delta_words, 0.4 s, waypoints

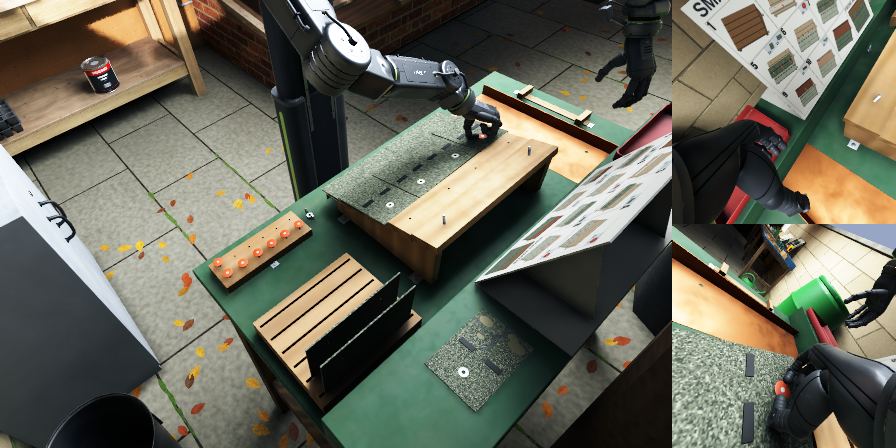R 301 715 856, 13 98 -14, 99 -12 11, 8, tips 14 24 89, 15 53 91, 5 37 58, -8 34 51, -18 34 47. L 542 588 836, -22 94 26, -32 -32 89, 60, tips 12 -3 105, 18 -75 105, 3 -76 105, -10 -76 102, -23 -76 91. Base. Camera 1625, -6 76 65, 100 8 0

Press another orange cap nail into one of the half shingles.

R left 1 down 3 near 1 tipaway 0 close 3t500501500i500498500m500500501r500500501l501499501 L right 1 down 1 near 1 tipaway 0 close 1t500499500i500500500m500500500r500500500l500499500
